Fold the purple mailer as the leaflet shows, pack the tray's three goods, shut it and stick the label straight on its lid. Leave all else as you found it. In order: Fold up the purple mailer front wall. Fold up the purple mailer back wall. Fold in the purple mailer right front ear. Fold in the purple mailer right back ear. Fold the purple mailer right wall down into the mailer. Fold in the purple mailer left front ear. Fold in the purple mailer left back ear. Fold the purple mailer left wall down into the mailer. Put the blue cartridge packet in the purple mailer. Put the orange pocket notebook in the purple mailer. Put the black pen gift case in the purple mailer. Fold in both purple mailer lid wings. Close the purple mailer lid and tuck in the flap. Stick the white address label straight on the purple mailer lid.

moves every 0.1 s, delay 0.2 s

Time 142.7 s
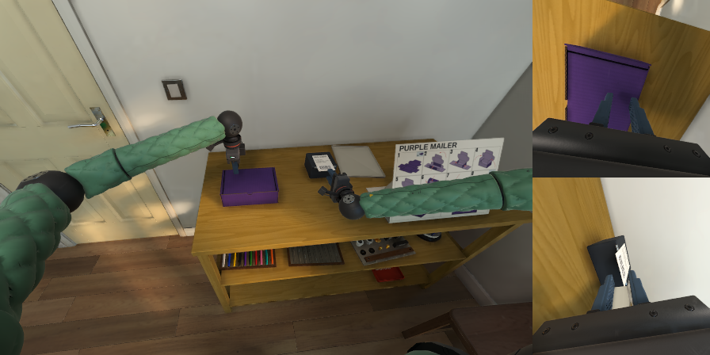C543 R570645414490518598498402518026e671566316 L470639413500600506492494599030e369591333

hold
R499498500500500500494
R498499506
R498499513
R497499521
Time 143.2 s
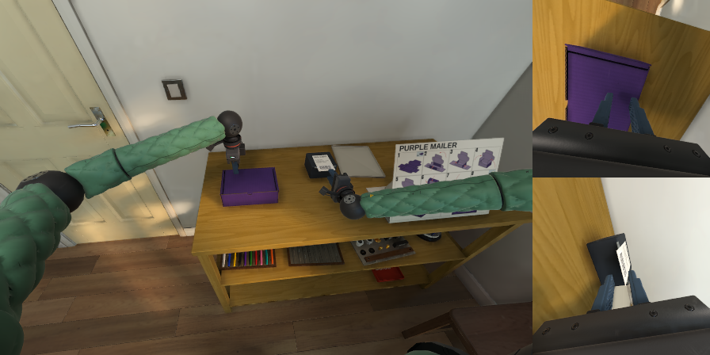C543 R571646415490518598499402518020e671566316 L470638413500600506492494599030e369591333

R496498523e487499518
R497498519e487499517
R498498512
R500498505500500500497
R500498500500500500497
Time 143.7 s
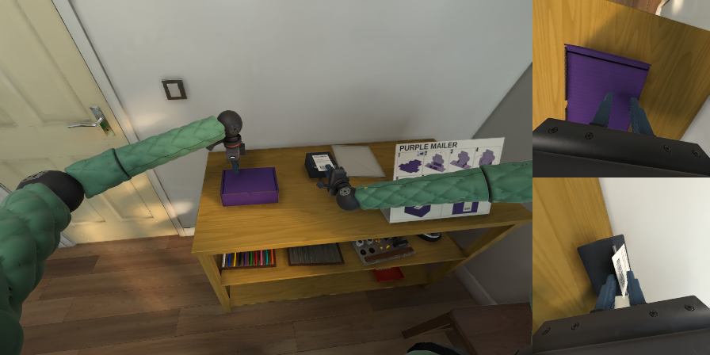C543 R570646425490518598498402518020e667566321 L470638413500600506492494599030e369591333

hold
R499498498500500500494
R499498499 L499499499
R499498499500500500497
hold
